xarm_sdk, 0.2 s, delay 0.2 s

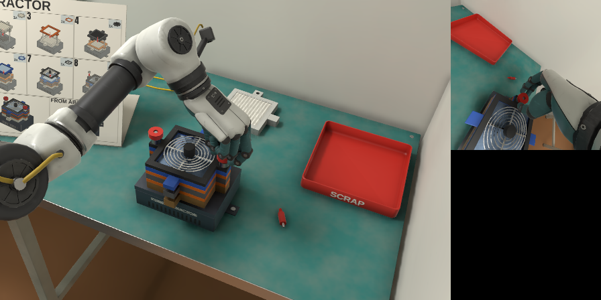R 452 -523 147, 0 0 -100, -5 -100 0, 21, tips 16 26 124, 24 62 126, 6 63 125, -10 40 66, -22 39 59. Base. Camera -125 -735 733, 68 25 -69, 39 -92 6
arm.set_servo_cartesian([452.4, -523.4, 147.3, 180.0, -0.2, -2.7])
arm.set_gripper_position(190)
arm.move_thumb(15.6, 26.4, 124.1)
arm.move_index(23.9, 62.4, 125.5)
arm.move_middle(5.9, 63.2, 125.5)
arm.move_ring(-9.8, 40.4, 65.7)
arm.move_little(-21.8, 38.8, 59.3)
base.move(0.0, 0.0, 0.0)

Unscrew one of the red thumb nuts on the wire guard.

arm.set_servo_cartesian([451.0, -522.2, 147.3, 180.1, 0.0, 49.3])
arm.set_gripper_position(37)
arm.move_thumb(16.6, 49.4, 118.1)
arm.move_index(21.9, 50.5, 122.4)
arm.move_middle(5.9, 56.2, 122.5)
arm.move_ring(-9.8, 40.4, 60.7)
arm.move_little(-20.6, 40.0, 56.0)
base.move(0.0, -0.1, 0.0)
